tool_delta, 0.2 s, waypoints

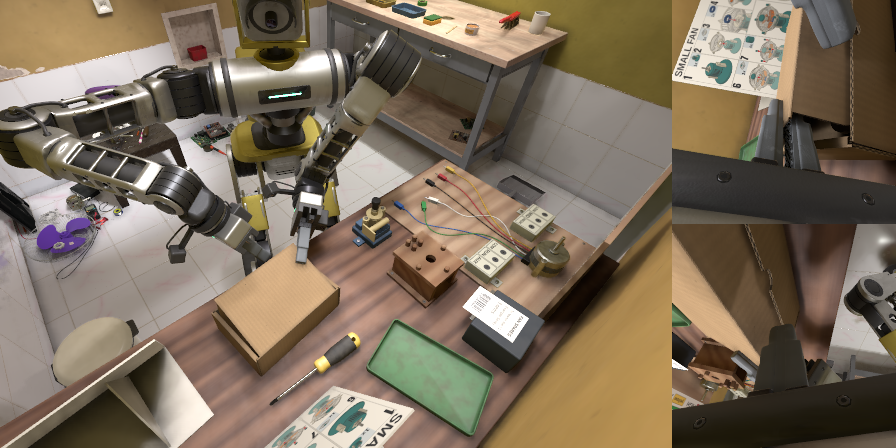R -135 546 424, 51 86 8, -68 35 64, 0. L -59 552 420, -6 23 -97, -24 94 24, 4. Base. Camera 647, 1 73 68, 100 -2 0

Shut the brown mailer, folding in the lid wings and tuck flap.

R487483469493500503500 L500502499501500500496 B500500500
